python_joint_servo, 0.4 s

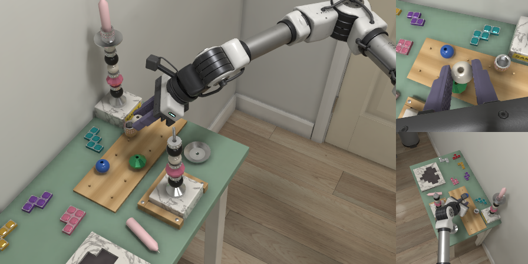R joints 47 93 -87 107 -117 56 45, 867 122 142, 66 29 -69, 41 -91 0, 26. Torso joints 562. Camera 447 782 977, 26 -61 -75, -92 -40 1
arm.servo_j([0.818, 1.632, -1.525, 1.866, -2.037, 0.973, 0.792])
arm.gripper.move(0.026)
torso.move(0.562)

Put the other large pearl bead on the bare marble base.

arm.servo_j([0.804, 1.764, -1.386, 1.996, -1.938, 1.138, 0.946])
arm.gripper.move(0.020)
